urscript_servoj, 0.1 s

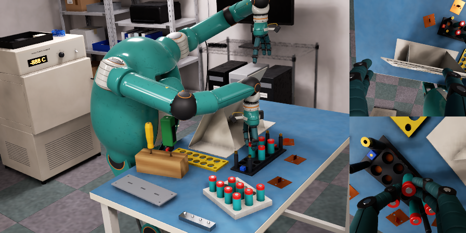R joints 84 27 -67 82 -103 90 122, 479 2 70, 0 1 -100, -62 78 1, 16, tips 0 -17 145, 12 16 146, -12 17 147. L joints 94 88 -55 107 -69 106 -44, 400 330 333, 0 0 -100, 0 -100 0, 126, tips 0 75 145, 12 -74 147, -12 -74 147. Torso joints 473. Base. Camera 1053 -1454 793, -50 79 -35, 86 50 -8
servoj([1.4621, 0.4703, -1.1695, 1.4282, -1.8058, 1.5735, 2.1222]) # right
rq_move(222) # right
set_thumb([0.000, -0.017, 0.145]) # right
set_index([0.012, 0.016, 0.146]) # right
set_middle([-0.012, 0.017, 0.147]) # right
servoj([1.6480, 1.5426, -0.9673, 1.8707, -1.2088, 1.8579, -0.7762]) # left
rq_move(0) # left
set_thumb([0.000, 0.075, 0.145]) # left
set_index([0.012, -0.074, 0.147]) # left
set_middle([-0.012, -0.074, 0.147]) # left
set_torso([0.473])
set_base([0.000, 0.000, 0.0000])

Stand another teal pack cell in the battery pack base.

servoj([1.4583, 0.4685, -1.1727, 1.4261, -1.8099, 1.5688, 2.1212]) # right
rq_move(225) # right
set_thumb([0.000, -0.018, 0.145]) # right
set_index([0.012, 0.017, 0.146]) # right
set_middle([-0.012, 0.018, 0.147]) # right
